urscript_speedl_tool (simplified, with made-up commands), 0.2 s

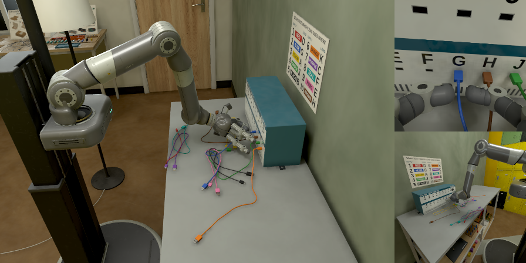R 196 819 1205, 92 39 0, 1 -3 -100, 12, tips 0 -19 158, 30 124 158, 0 16 160, -30 125 157. Base. Camera 893, -3 55 83, 100 5 0

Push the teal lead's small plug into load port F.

speedl(in_tool([-0.030, 0.004, -0.087, -0.02, -0.63, 0.01]), a=5)
rq_move(233)
set_thumb([0.000, 0.000, 0.000])
set_index([0.000, 0.000, 0.000])
set_middle([0.000, 0.000, 0.000])
set_ring([0.000, 0.000, 0.000])
set_base([0.000, 0.000, 0.00])
